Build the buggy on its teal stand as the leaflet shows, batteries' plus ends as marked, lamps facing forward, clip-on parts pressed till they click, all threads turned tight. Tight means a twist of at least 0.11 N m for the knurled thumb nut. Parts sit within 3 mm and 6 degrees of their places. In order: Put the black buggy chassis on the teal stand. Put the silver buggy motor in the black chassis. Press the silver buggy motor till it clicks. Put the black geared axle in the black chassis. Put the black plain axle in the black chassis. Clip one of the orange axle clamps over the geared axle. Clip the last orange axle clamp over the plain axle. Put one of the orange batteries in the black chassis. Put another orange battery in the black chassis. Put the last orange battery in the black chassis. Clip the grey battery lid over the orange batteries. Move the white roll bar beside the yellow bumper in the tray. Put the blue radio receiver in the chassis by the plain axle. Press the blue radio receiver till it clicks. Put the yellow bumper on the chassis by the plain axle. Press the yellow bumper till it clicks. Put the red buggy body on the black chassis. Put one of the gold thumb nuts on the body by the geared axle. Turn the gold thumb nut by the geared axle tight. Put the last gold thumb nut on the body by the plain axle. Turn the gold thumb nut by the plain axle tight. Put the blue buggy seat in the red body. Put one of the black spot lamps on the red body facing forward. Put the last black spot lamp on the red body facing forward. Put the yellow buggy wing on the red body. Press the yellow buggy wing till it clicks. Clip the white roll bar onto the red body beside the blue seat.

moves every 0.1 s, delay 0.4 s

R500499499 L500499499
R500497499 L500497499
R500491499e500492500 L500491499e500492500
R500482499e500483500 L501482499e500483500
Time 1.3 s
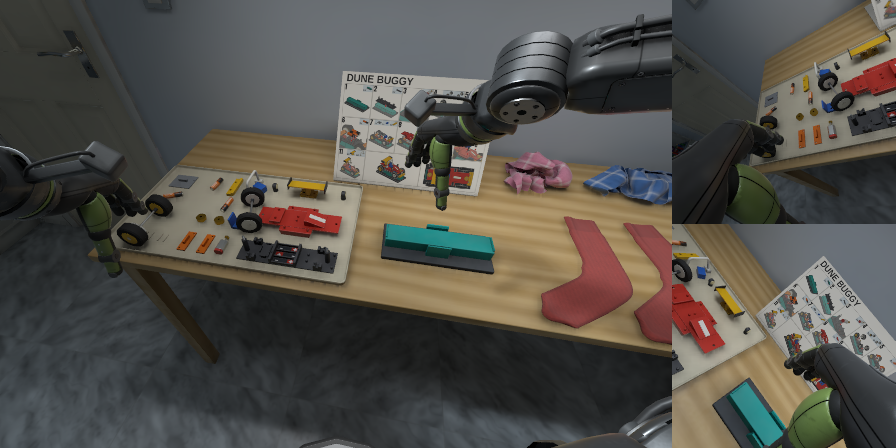C546 R538575349501600500479500598096t515488623i521606624m504606625r487607622l472604602e605508283 L425578320500600500520500402096t515512623i521394624m504394625r487393622l472396602e373560253 E488546

R500475499e500478499 L500475499e500477501
R501475499e500479499 L500475499e501478501
R501476499e500479499 L500476499e501479501
R500478499e500479500 L501478499e500480500
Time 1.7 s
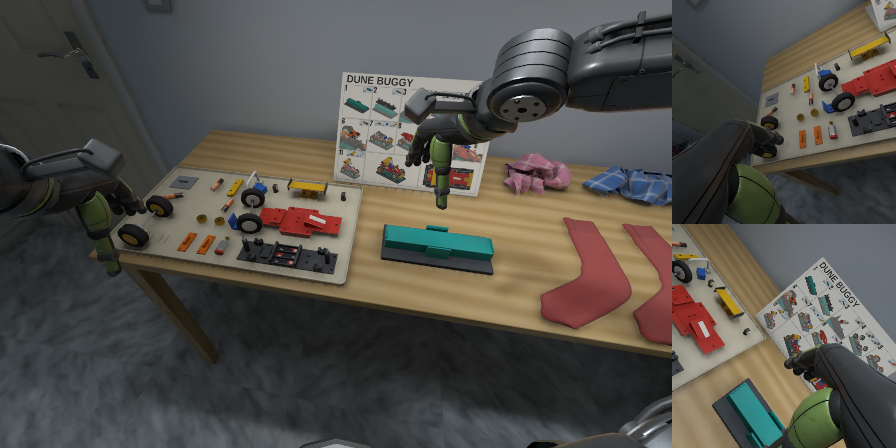C546 R538574349501600500479500598096t515488623i521606624m504606625r487607622l472604602e605507283 L425578320500600500520500402096t515512623i521394624m504394625r487393622l472396602e373560253 E488546

R500480499e500480501 L500480499e500480500
R500479499e500480501 L500480499e500480500
R500479499e500479500 L500479499e500480500
R500481498e500480501 L500481498e500481499
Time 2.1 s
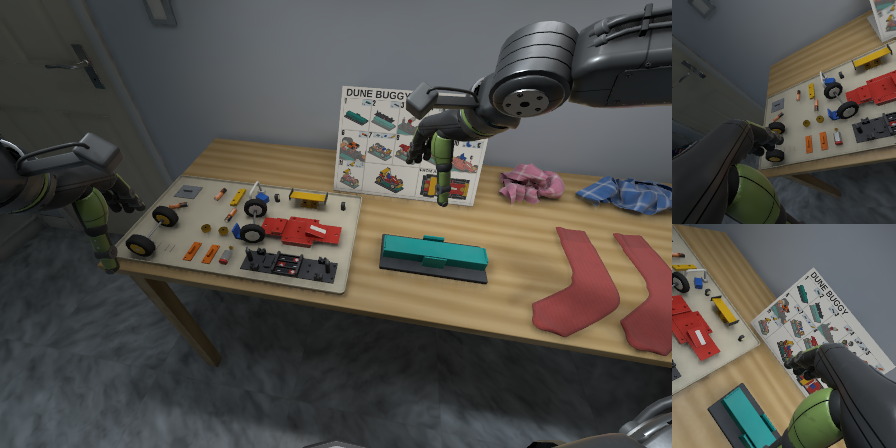C546 R538573349501600500479500598096t515488623i521606624m504606625r487607622l472604602e605508282 L425577320500600500520500402096t515512623i521394624m504394625r487393622l472396602e373561253 E488546

R500488498e500483502 L500487498e499485498
R501495499
hold
L501500499
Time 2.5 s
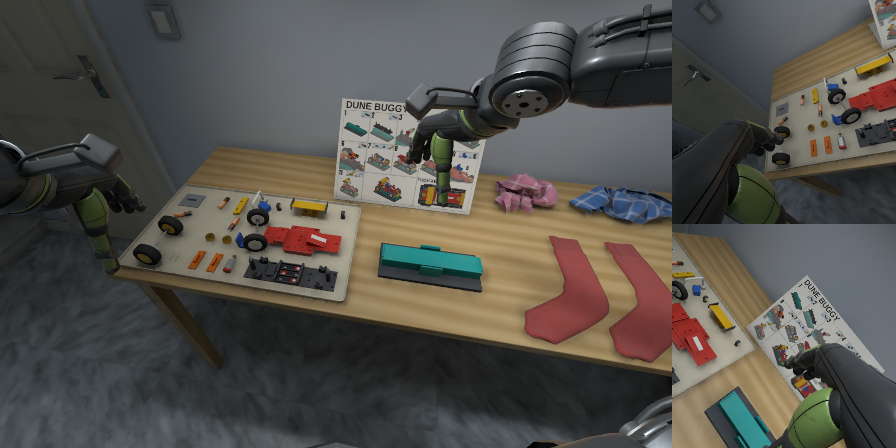C546 R538574349501600500479500598096t515488623i521606624m504606625r487607622l472604602e605507282 L425577319500600500520500402096t515512623i521394624m504394625r487393622l472396602e373560253 E488546

hold
hold
B502499497
B508493487
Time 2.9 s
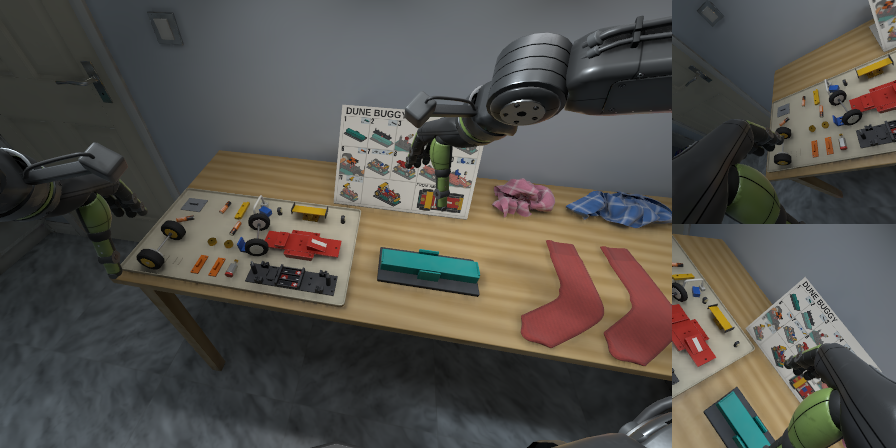C546 R538575348501600500479500598096t515488623i521606624m504606625r487607622l472604602e605508282 L425579319500600500520500402096t515512623i521394624m504394625r487393622l472396602e373560253 E488546

B518485472
B529476456
B538468443
L504500506 B543463434
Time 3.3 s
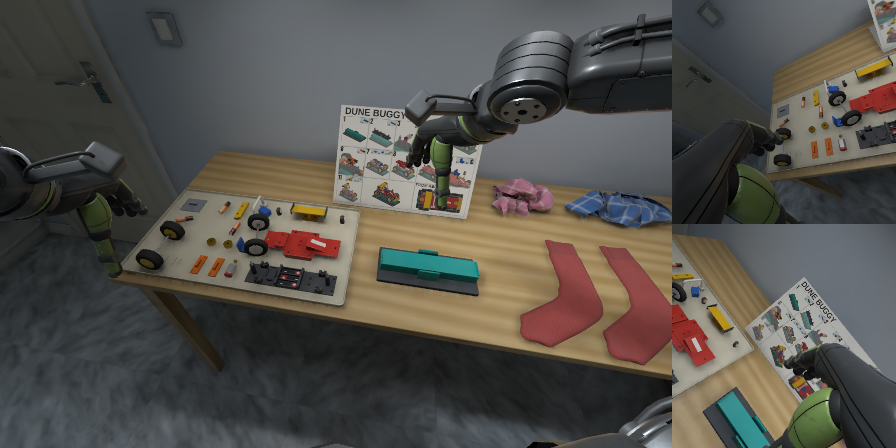C546 R538574349501600500479500598096t515488623i521606624m504606625r487607622l472604602e606508284 L425578320500600500520500402096t515512623i521394624m504394625r487393622l472396602e374560254 E488546

B544461430
B543462432
B539465438
B532471448
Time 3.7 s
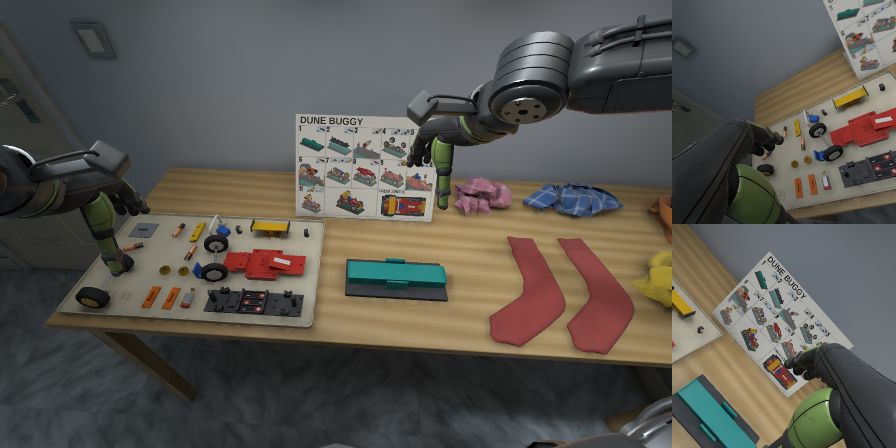C546 R539575349501600500480500598096t515488623i521606624m504606625r487607622l472604602e606508283 L426579320500600500520500402096t515512623i521394624m504394625r487393622l472396602e374560254 E488546

B523479462
B514489478
R496497496
hold
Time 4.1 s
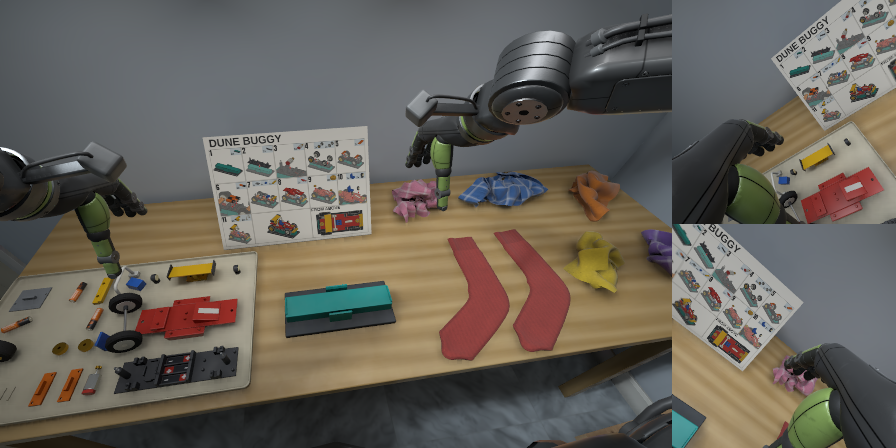C546 R538575348501600500479500598096t515488623i521606624m504606625r487607622l472604602e605508280 L425578318500600499520499402096t515512623i521394624m504394625r487393622l472396602e372560251 E488546

hold
hold
hold
hold
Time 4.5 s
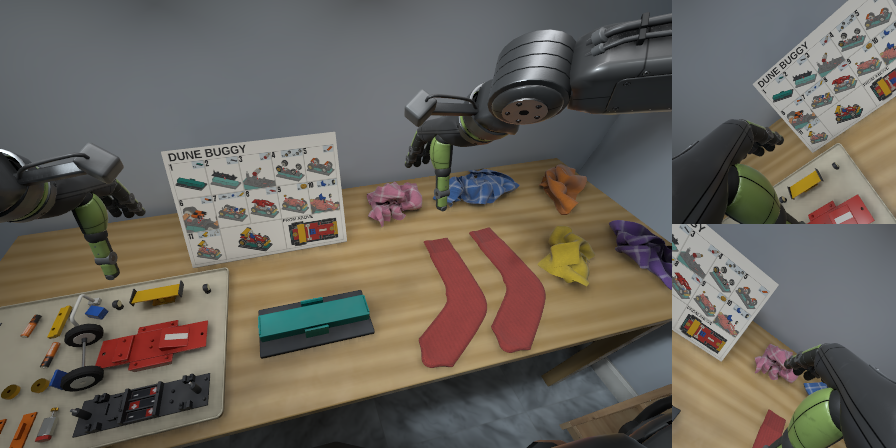C546 R538575348501600500479500598096t515488623i521606624m504606625r487607622l472604602e605507281 L425578318500600500520500402096t515512623i521394624m504394625r487393622l472396602e372560251 E488546

hold
hold
hold
hold
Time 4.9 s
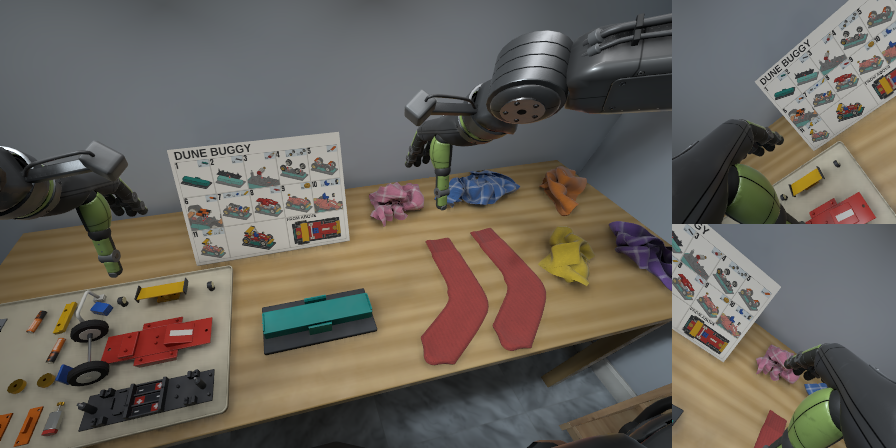C546 R538575349501600500480500598096t515488623i521606624m504606625r487607622l472604602e605508282 L425578320500600500520500402096t515512623i521394624m504394625r487393622l472396602e373560253 E488546

E507502
E529508
E561516
E591524
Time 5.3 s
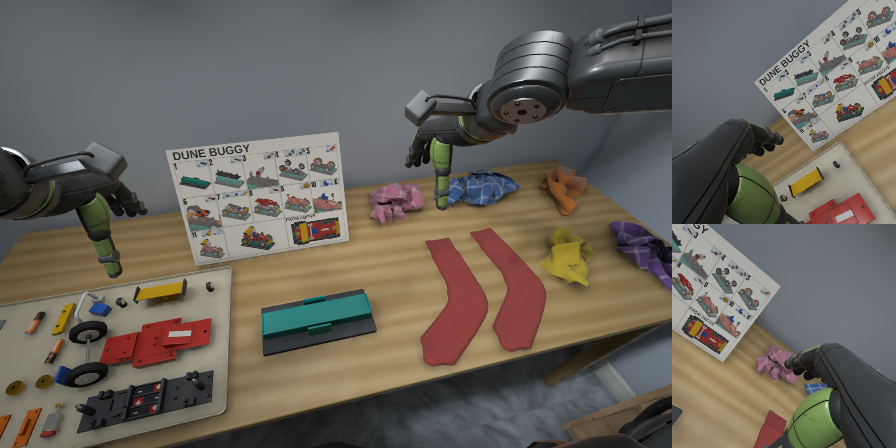C546 R538575349501600500480500598096t515488623i521606624m504606625r487607622l472604602e605508282 L425578319500600500520500402096t515512623i521394624m504394625r487393622l472396602e373560253 E488546

E607529
E603528
E579521
hold
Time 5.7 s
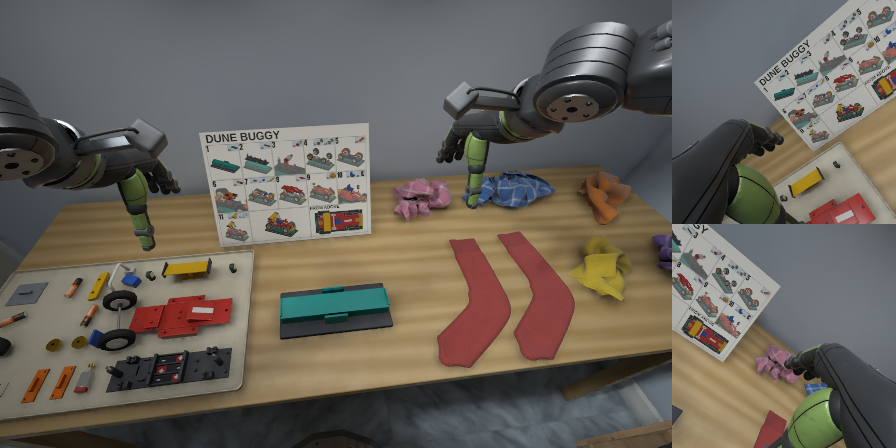C550 R568573335501600500505500600096t515488623i521606624m504606625r487607622l472604602e615506254 L451577336500600500494500400096t515512623i521394624m504394625r487393622l472396602e383559286 E503550

hold
hold
hold
hold
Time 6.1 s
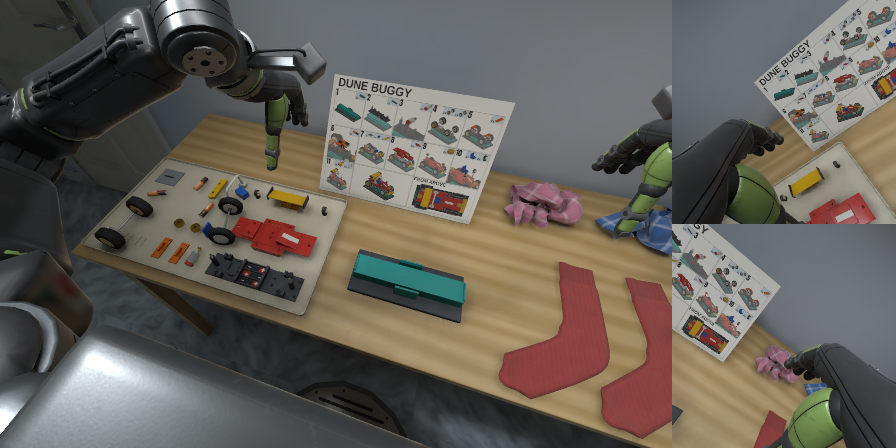C555 R598572309501600500537500593096t515488623i521606624m504606625r487607622l472604602e617504217 L488575348500600500463500407096t515512623i521394624m504394625r487393622l472396602e407557321 E521555

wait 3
Li501500500r500507501l500501501
Li502500500m501500500r500533498l502518507
Lm502500500r502562474l505549500
Li502500500r502556453l507563474
Lr503533451l505545454
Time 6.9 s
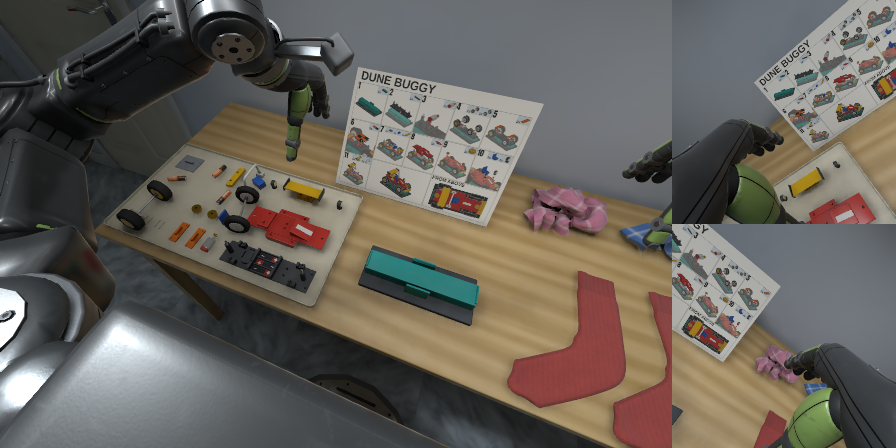C555 R599572308501600500538500592096t515488623i521606624m504606625r487607622l472604602e617504216 L489575348500600500461500408096t515512623i521394624m504394625r488394622l472396602e408557322 E522555

Lr502508471l503517458
Ll500501479
Ll501500496
Rt504502501i500502499 Lr500499496l501500497
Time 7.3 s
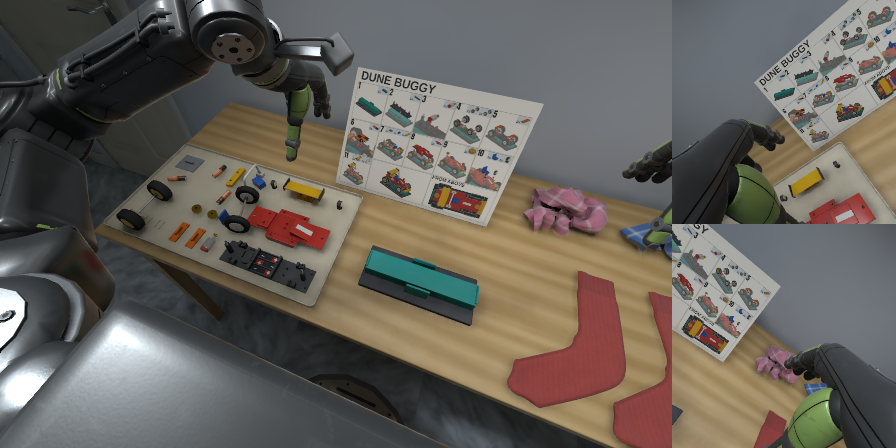C555 R599572308501600500538500592096t515488623i521606624m504606625r487607622l472604602e617504216 L489575348500600500461500408096t515512623i523395624m506394625r490458588l477455593e408557322 E522555

Rt531521502i501510496m500507499r500502499
Rt555551491i503526485m500518496r499512496l498504498 Ll500500498
Rt555579471i505533477m500532489r497520491l494509493
Rt522590454i505529477m500537480r496532480l490515487
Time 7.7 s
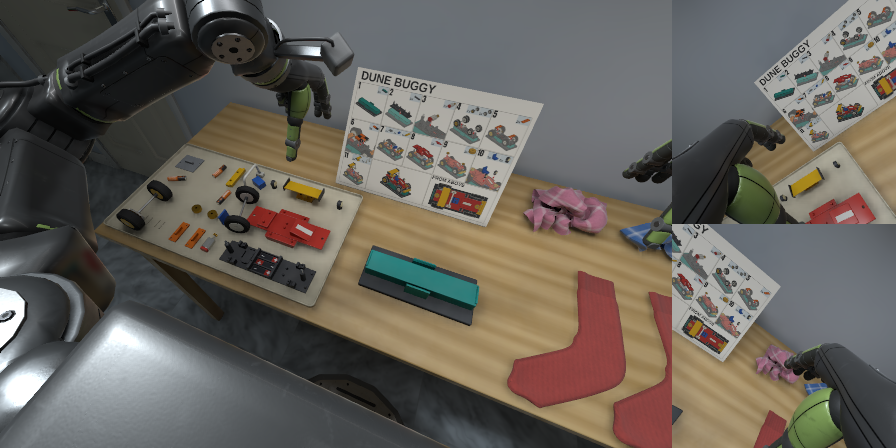C555 R599572308501600500538500592096t515488623i521606624m504606625r487607622l472604602e617504216 L489575348500600500461500408096t515512623i524395624m506394625r490461570l479462562e408557322 E522555

Rt491570459m501524485r496525482l490516485
Ri501508491m501511491l493511488
Rt487512494i499499501m500504496r499501499l497503496 Ll500499500
Rt493498504i494478518m499486510r500490508l499500500
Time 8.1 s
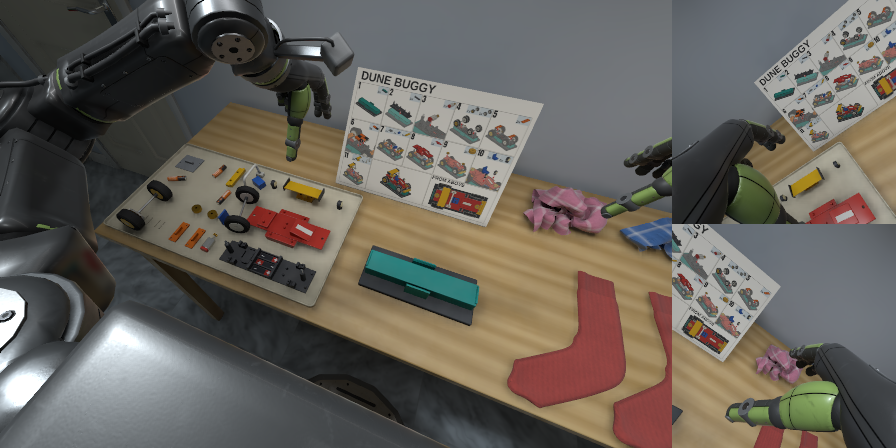C555 R599572308501600500538500592070t576547609i525631610m504631619r486622616l469609600e617504216 L489575348500600500461500408096t515512623i524395624m506394625r490460567l479461560e408557322 E522555

Rt493483511i490446530m499439519r502453520l502481513
Rt484468511i492421524m501403492r505413500l509445514
Rt473457503i496430510m502413458r507412462l516422487
Rt471461494i500458499m501454451r506446446l514439461
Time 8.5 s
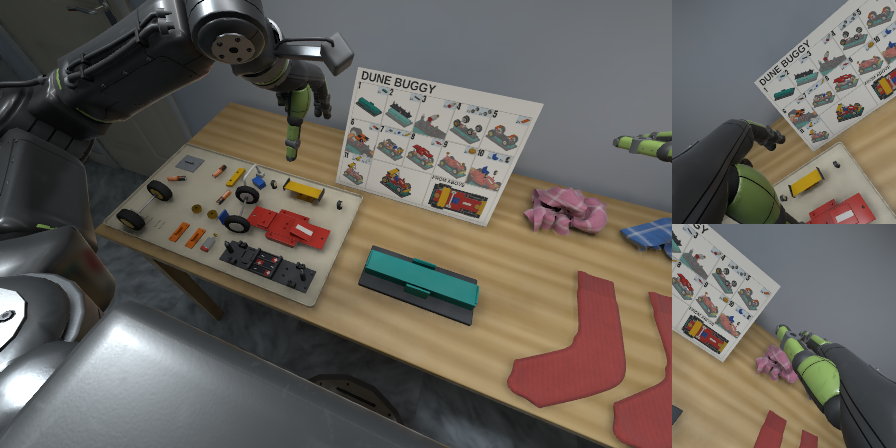C555 R599572308501600500538500592028t560600578i525638603m504647607r483639604l460620588e617504216 L489575348500600500461500408096t515512623i524395624m506394625r490460566l479461560e408557322 E522555

Rt478473495m500488474l511473462
Rt488486497i500498499m501499492l504496481
Rt495497497i500498500m500499497l501499494
Rt497498497i500495499l500500495
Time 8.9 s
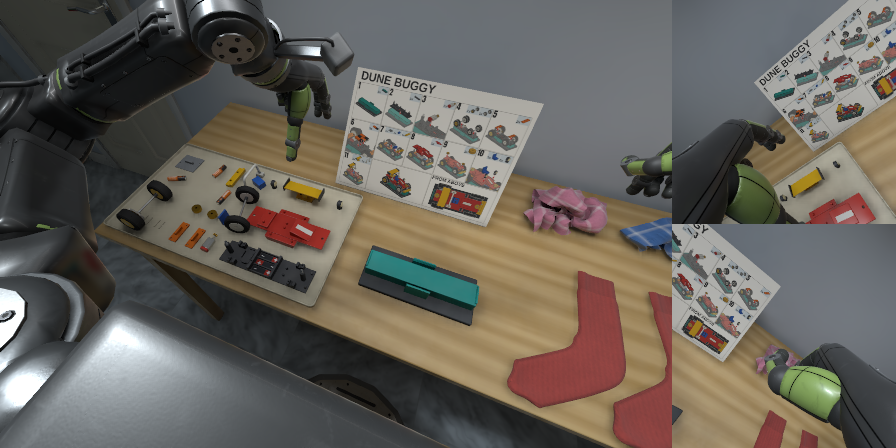C555 R599572308501600500538500592000t539565587i517560628m505548592r489545592l469550593e617504216 L489575348500600500461500408096t515512623i524395624m506394625r490460566l479461560e408557322 E522555

Ri500497499e493491501
Ri500496499e488484502
R499501499500498499500 L498502498500502500500t500492501i500511501m500508500
R499511499501492498500 L494511494500509500500t500488501i500515501m500512500
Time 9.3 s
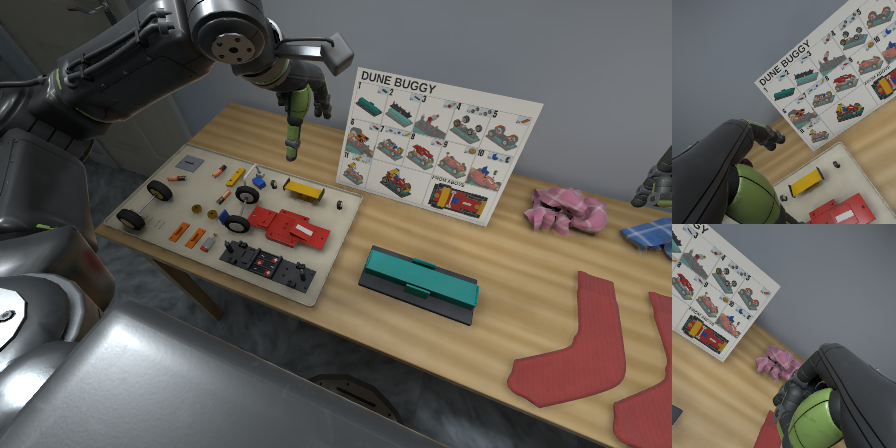C555 R599572308501600500538500592000t523546582i517553626m506544575r490540566l478538563e617504216 L489575348500600500461500408096t515512623i524395624m506394625r490460566l479461560e408557322 E522555

R499520499502486498500 L491519491500515500500t500488501i500514500m500512500
R499524498503483498500 L489523489500518500500t500488500i500511500m500512500
R499524498504482497500 L489523489500518500500t500487500i500512500m500512500
R499524498504483497500 L490523490500518500500t500487500i500513500m500512500
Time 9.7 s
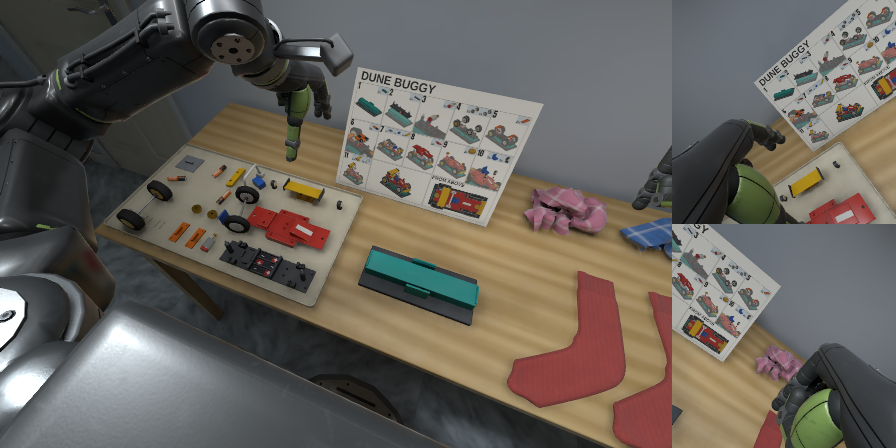C555 R599573308502600500536500593000t521545580i517548625m506543575r490540566l478539560e615502216 L489576347500600500459500409094t515508624i524401626m506398625r490460566l479461560e406558321 E522555

R499524499504483498500 L490523490500518499500t500488500i500512500m500512500
R499524499503483498500 L490524490500518499500t500489500i500512500m500512500
R500524499504483498500 L489524490500518500500t500490500i500512500m500512500
R500523499504483498500 L490524490500518500500t500491500i500512500m500512500
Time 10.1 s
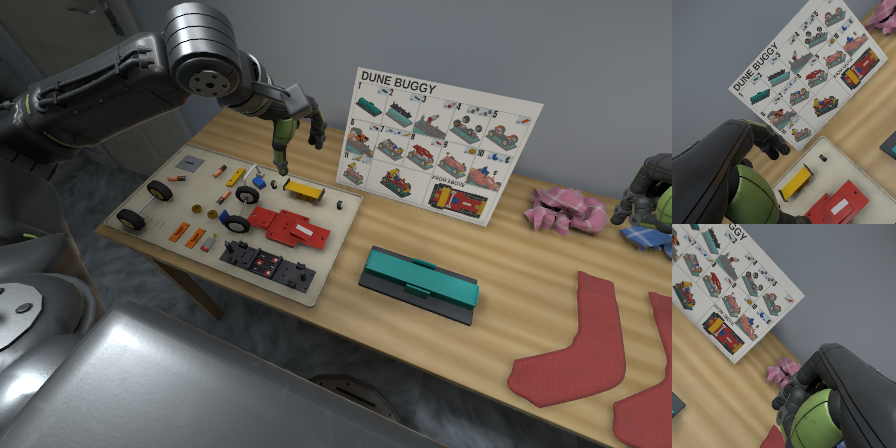C555 R599584309506600506508494599000t521545580i517548625m506543575r490540566l478539560e621510215 L484588343499600500434499425058t515490624i524420625m506415625r490460566l479461560e395560311 E522555

R501523498504484499500 L490524490500518500500t500491500i500506500m500512500
R500524498504483499500 L490524490500518500500t500490500i500504500m500505500
R501524500505484499500e490484526 L489524491500518500500t500496500m500505500
R501523500505484499500e478469543 L489524491500518500500t500496500
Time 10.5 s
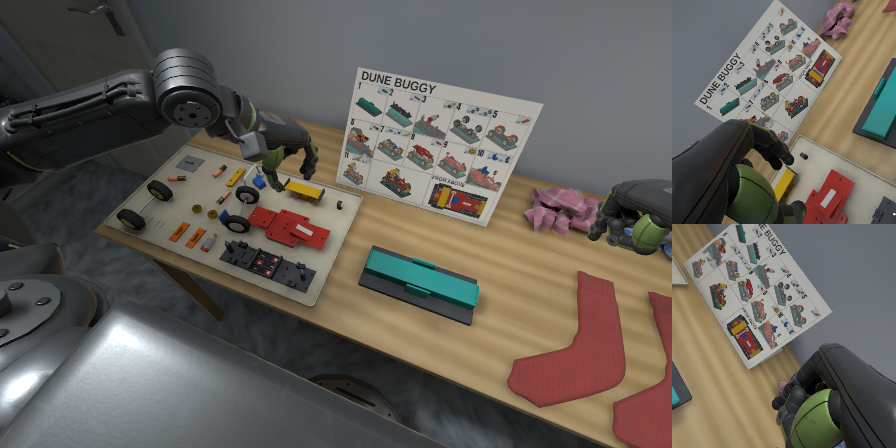C555 R599594309506599511486490598000t521545580i517548625m506543575r490540566l478539560e624516216 L480597340500600500418500442034t515479624i524433626m506428625r490460566l479461560e387559302 E522555

R500522499504483499500e483482540 L489524491500518500500t500496499i499503499m500504499r500500499
R499523498503482500500e496504527 L489524491500518500500t500499500i500501500m500501500
R500524497504483501500e505517518 L491524490500518500500t500499500
R501524497504483501500e507522515 L491524489500519500500i500499500
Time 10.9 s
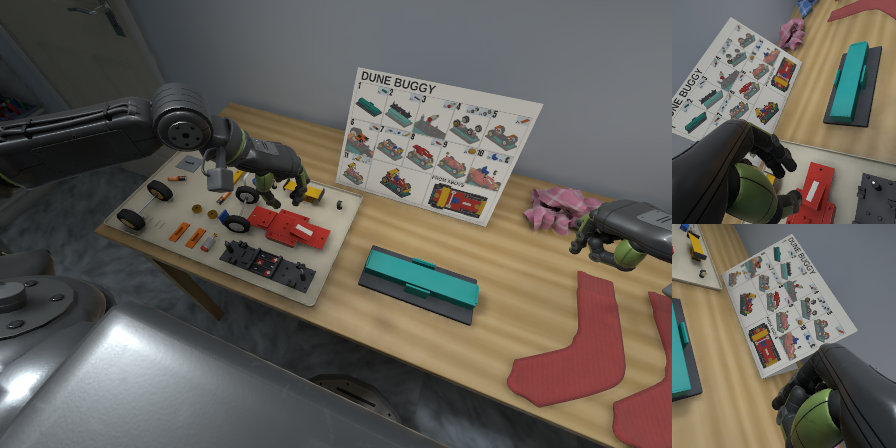C555 R599605310505598519462484591000t521545580i517548625m506543575r490540566l478539560e620511227 L476608336500600500406500466018t515470625i524438626m506437626r490460566l479461560e383557298 E522555

R501524498504483501500e507524515 L491523490500519500500
R501524498504483501500 L490524490500518500500
R500523499504484501500 L490524491501518500500
R500523499503487501500 L490525491500519500500
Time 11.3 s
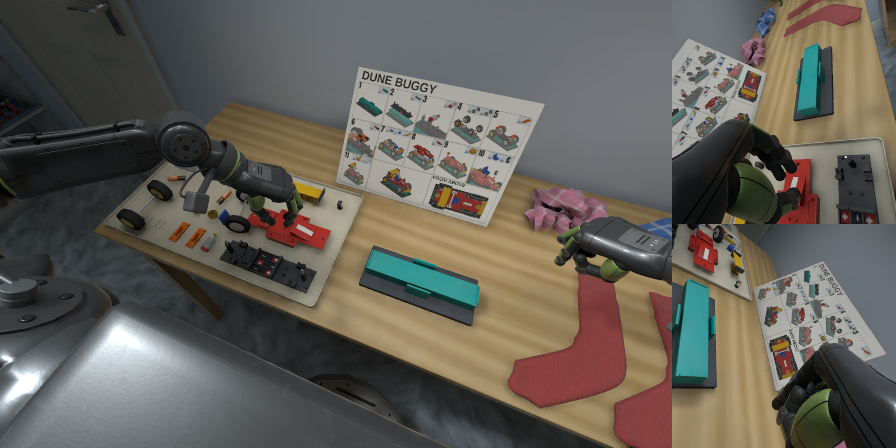C555 R599615309499597524440480577000t521545580i517548625m506543575r490540566l478539560e621515235 L472619332500600499400500492015t515469624i524439625m506439625r490460566l479461560e383558296 E522555

R500520499503490501500 L491525491500518500500
R501511498 L493524493500514500500
R500502499 L495520495500510500500
L497510497500506500500
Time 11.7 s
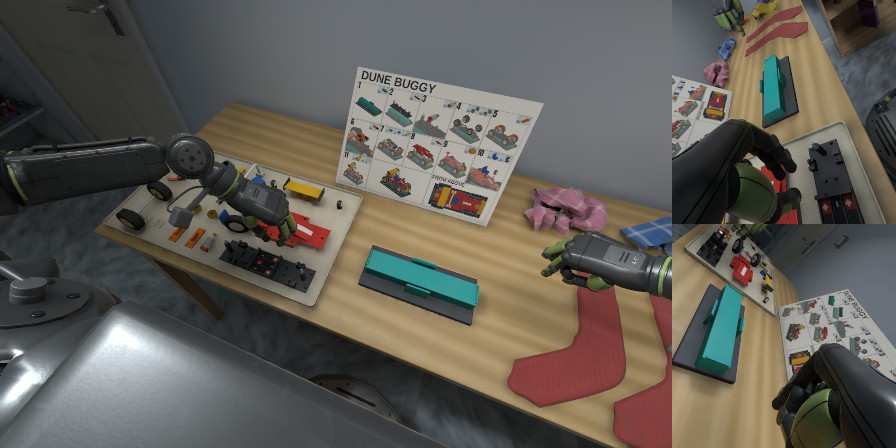C555 R599626310492596528423476559000t521545580i517548625m506543575r490540566l478539560e622525243 L468629328500600500402500519015t515468624i523439625m506439626r490460566l479461560e384561297 E522555

L499502498
hold
hold
hold
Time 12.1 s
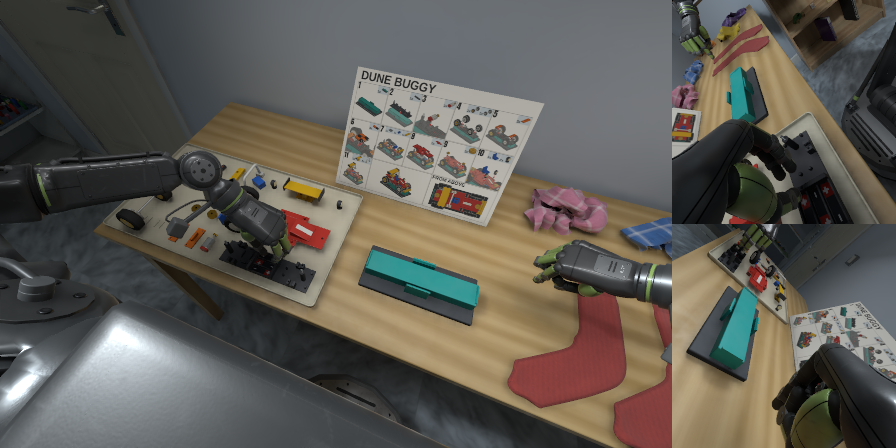C555 R599630309489595530420474554000t521545580i517548625m506543575r490540566l478539560e622528244 L465639326501600499407501537015t515468624i523439625m506439626r490460566l479461560e386565298 E522555

hold
R500498498 L500498499
R501498498
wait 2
L500499499
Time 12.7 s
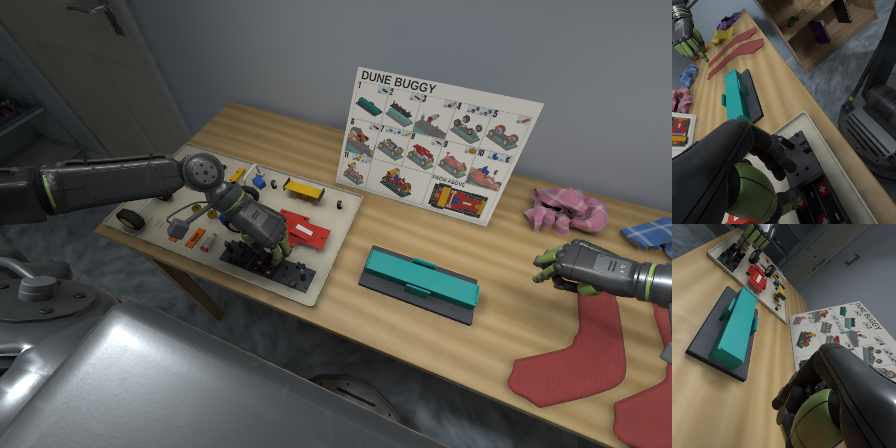C555 R599630309489595530420474554000t521545580i517548625m506543575r490540566l478539560e622528244 L465639326500600499408501538015t515468624i523439625m506439626r490460566l479461560e386565298 E522555

hold
L501504499
L502511498500499500500
L503516498
L503517498501499501500
L502514499
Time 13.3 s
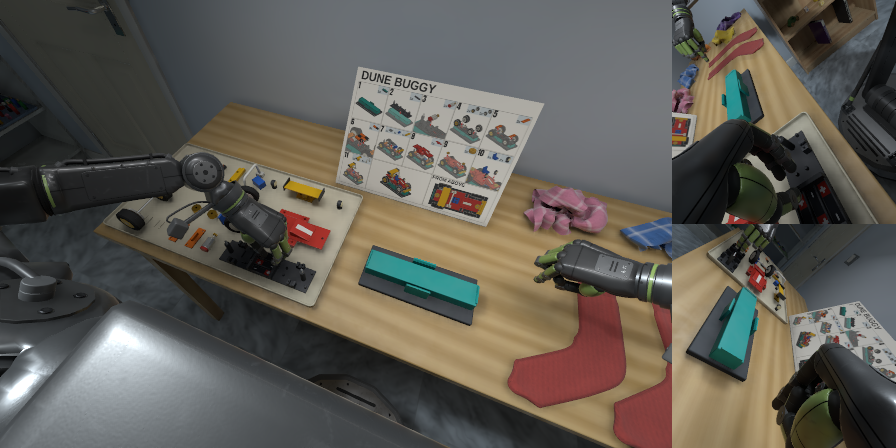C555 R600630309489595530420474554000t521545580i517548625m506543575r490540566l478539560e623528244 L465640326500600500408501538015t515468624i523439625m506439626r490460566l479461560e386565298 E522555

L501510499
L500508499
L500508499
L500505499
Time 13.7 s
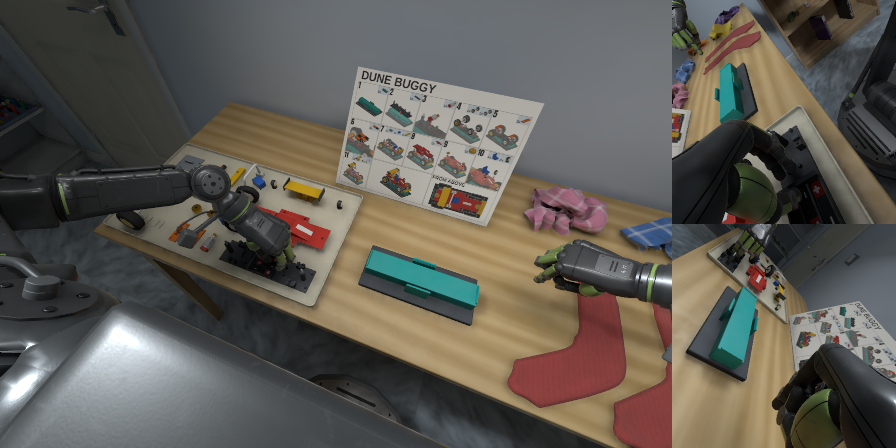C555 R600630309489595530420474554000t521545580i517548625m506543575r490540566l478539560e622528244 L466647326499600500407500537015t515468624i523439625m506439626r490460566l479461560e387569299 E522555

hold
hold
Lt500495500i500504500m501505500
hold
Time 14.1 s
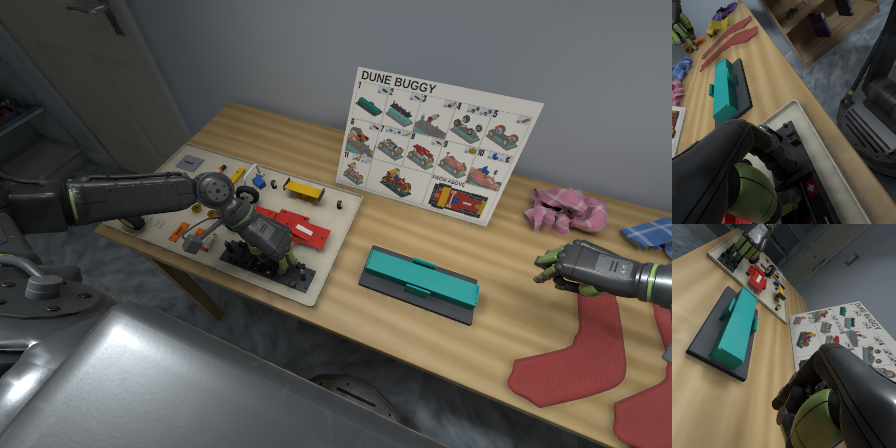C555 R600630309489595530420474554000t521545580i517548625m506543575r490540566l478539560e623528244 L466650326500600500407500537014t515468624i523439625m506439625r490460566l479461560e388571300 E522555

Lt500495500i500504500m500505500
Lt500495500i500504500m500506500
Lt500495500i500504500m500506500
Lt500500499i500504500m500501499
Lt500500499i500505500
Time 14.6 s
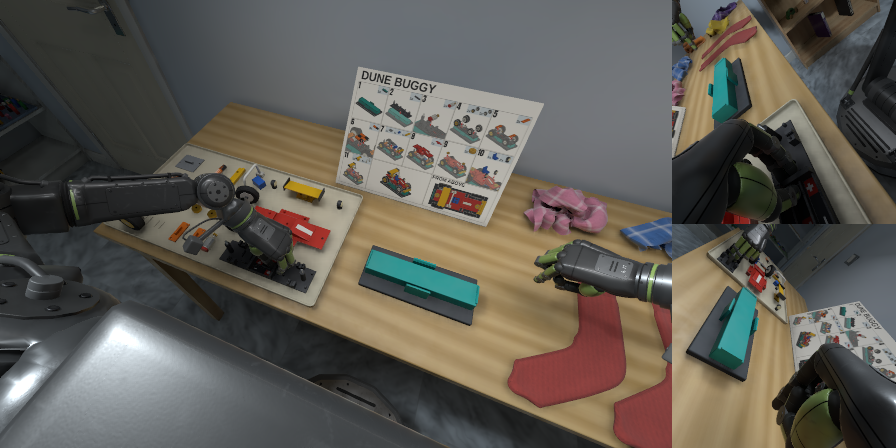C555 R600630309489595530420474554000t521545580i517548625m506543575r490540566l478539560e622528244 L466650326500600500407500537006t515464624i523442625m507444626r490460566l479461560e388571300 E522555

Lt501483494i499506497m499509495l500500499
Lt504463483i497514493m498519491r500500497l500500498
Lt508449468i494522487m497525485l501500497
Lt508449465i494524486m497527482r500500497
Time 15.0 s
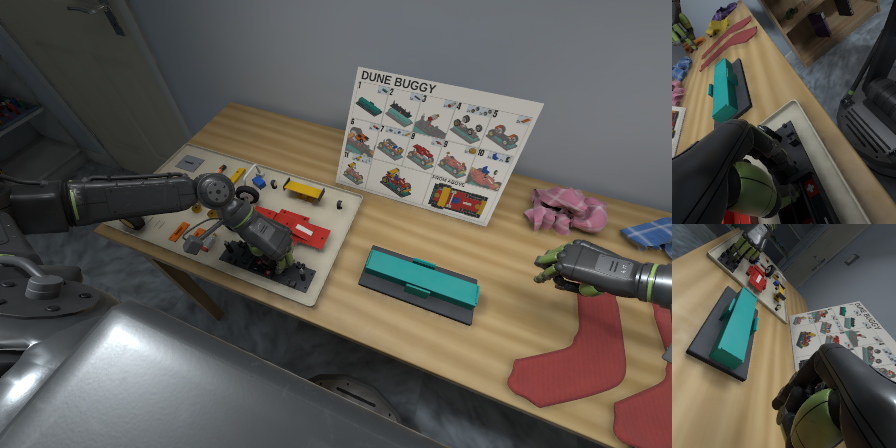C555 R600630309489595530420474554000t521545580i517548625m506543575r490540566l478539560e622528244 L466650326500600500407500537004t515465625i524446626m507445625r490460566l479461560e388571300 E522555

L500496499r500500497l501499498
L500492499r500500497l500500498
L500487499l500500498
L500482499r500500497l500500498
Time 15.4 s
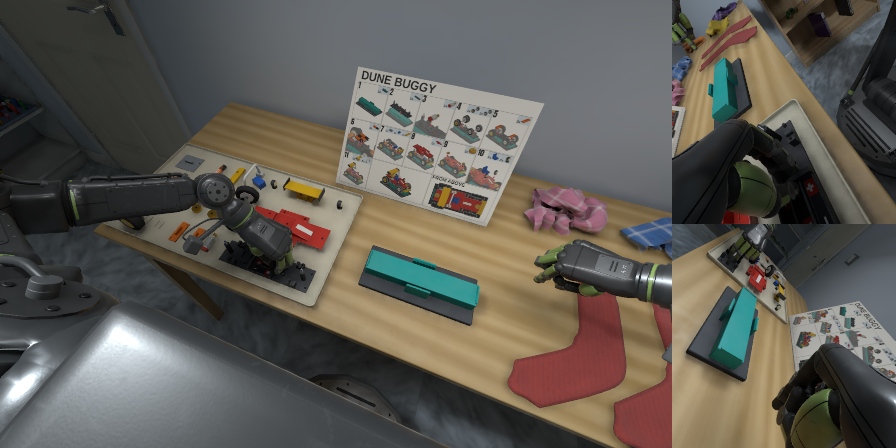C555 R600630309489595530420474554000t521545580i517548625m506543575r490540566l478539560e623528244 L467650326500600500407500537000t515461624i524447625m507447626r490460563l479460557e388571300 E522555

L500477499
L500477499r500499497l500499498
L500486499
hold
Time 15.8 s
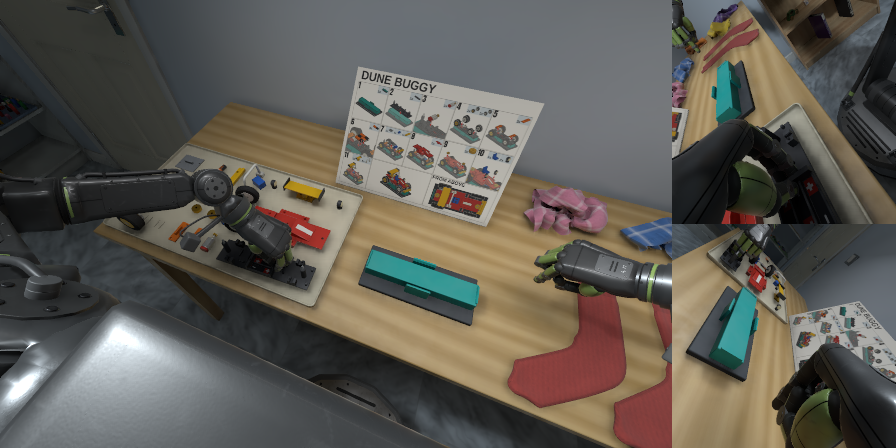C555 R600630309489595530420474554000t521545580i517548625m506543575r490540566l478539560e623528244 L466644325500600500407500537000t515461624i523446625m506447625r490460559l479460554e387568299 E522555

Lr499499499l500499498
hold
L505498499
L518496497m497527481r500498499e508506509
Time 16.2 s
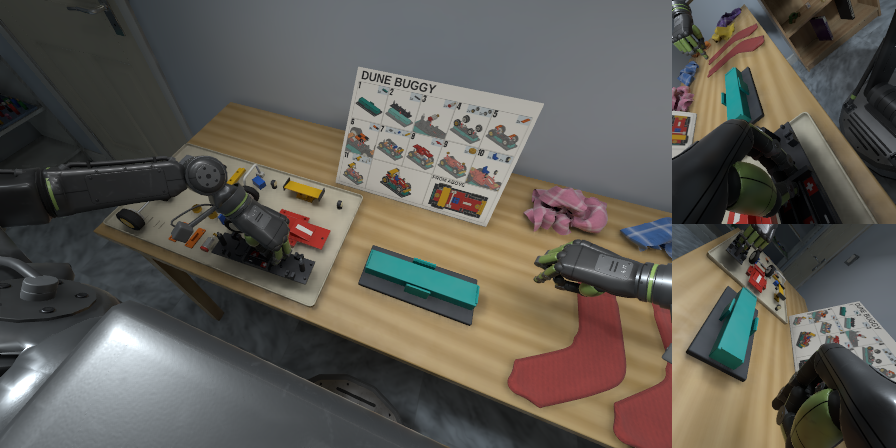C555 R600630309489595530420474554000t521545580i517548625m506543575r490540566l478539560e623528244 L466640325500600500407500537000t515461624i523446625m506447625r490459557l478459552e386566299 E522555

L532495495500501499500e515511516
L544495494e522518521
L551496493e529525523
L554496493e534526524
L554496493501501499500e538523524
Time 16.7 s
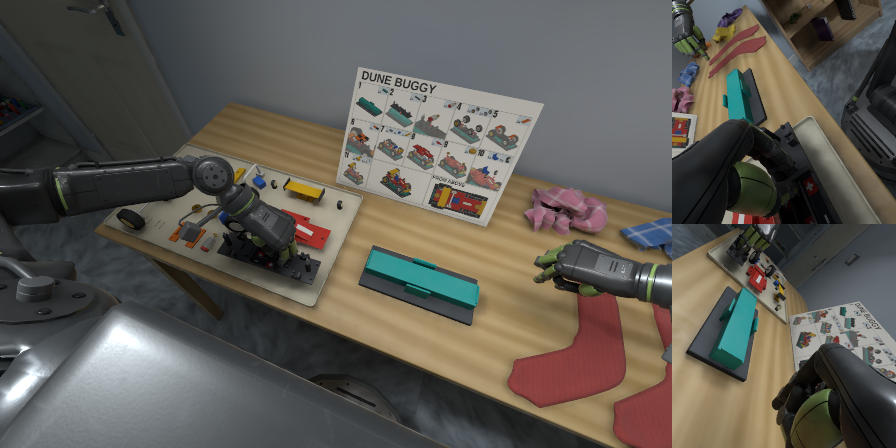C555 R600630309489595530420474554000t521545580i517548625m506543575r490540566l478539560e623528244 L474639325500600500407500537000t515461624i523446625m506447625r490457556l478458551e389569302 E522555

L554496492
L554496492
L553497493
L553498493500501499500
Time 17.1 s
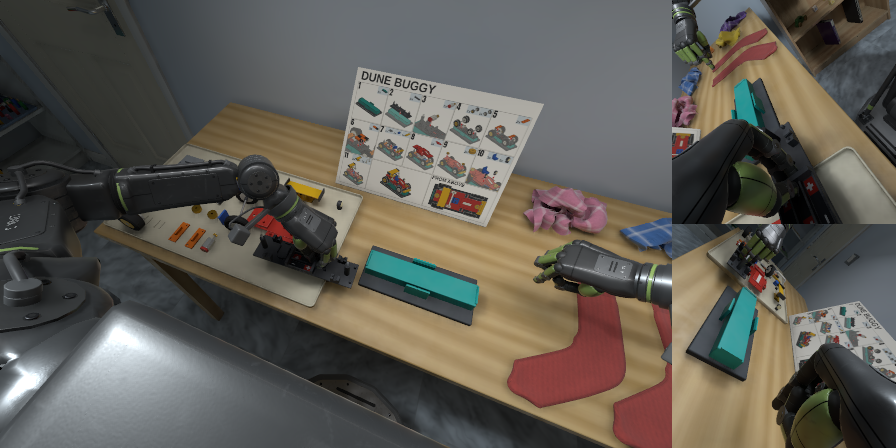C555 R599630309489595530420474554000t521545580i517548625m506543575r490540566l478539560e622528244 L499638321501600500408500539000t515461624i523446625m507447625r490457556l478458551e403579312 E522555

L553498493
L553497493501501499500t508451466
L553498493
L551498493e551503506
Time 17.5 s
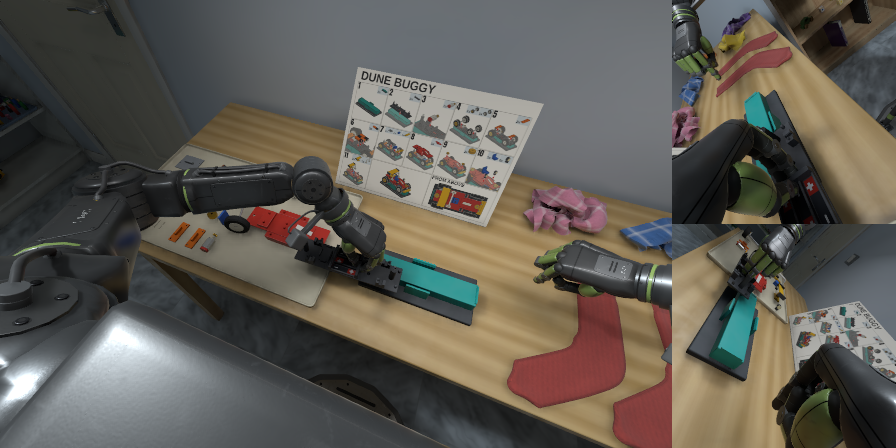C555 R599630309489595530420474554000t521545580i517548625m506543575r490540566l478539560e622528244 L519637319501600500408501539000t515461624i523446625m507447625r490457556l478458551e423587320 E522555

L545499493500501499500e545500504
L536500495
L523505496
L512507498
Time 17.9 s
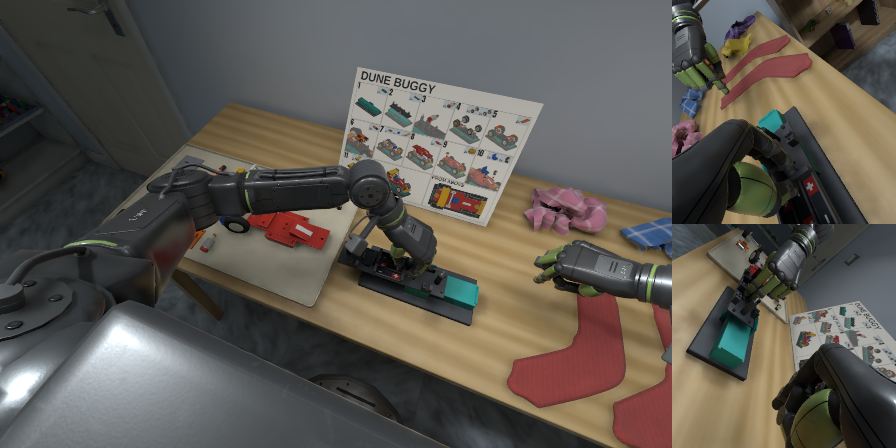C555 R599630309489595530420474554000t521545580i517548625m506543575r490540566l478539560e622528244 L545637316501600500409501540000t515461624i523446625m507447625r490457556l478458551e445590324 E522555

L504505499
Lm497528480
hold
hold
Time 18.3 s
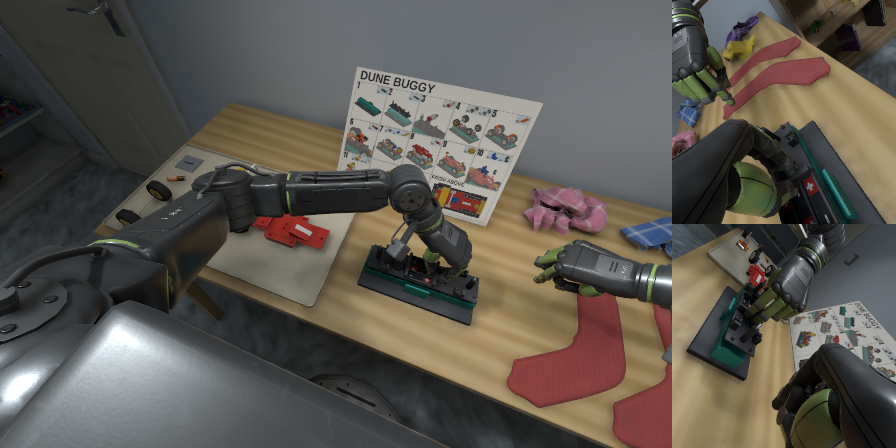C555 R599630309489595530420474554000t521545580i517548625m506543575r490540566l478539560e622528244 L554639314502600500409501541000t515461624i523446625m507447625r490457556l478458551e456591323 E522555

hold
hold
L498498499
L497498499
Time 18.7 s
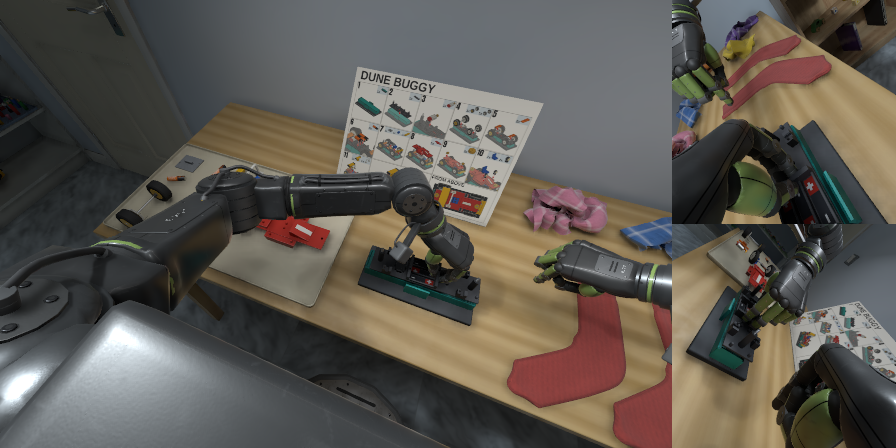C555 R599630309489595530420474554000t521545580i517548625m506543575r490540566l478539560e622528244 L554639314502600500409502541000t515461624i523446625m506447625r490457556l478458551e457591323 E522555

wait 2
L499499500
hold
L498499499501501500500
L497500498501502501500
